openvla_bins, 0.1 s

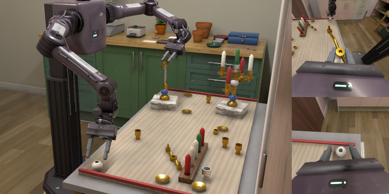R -186 222 1295, -15 90 -41, -98 -8 19, 57. L 112 -201 1862, -52 70 -48, -80 -21 56, 29. Base. Camera 729, 1 -94 -34

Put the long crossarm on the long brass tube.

128 130 128 128 128 128 132 128 133 130 128 129 128 48 128 128 128
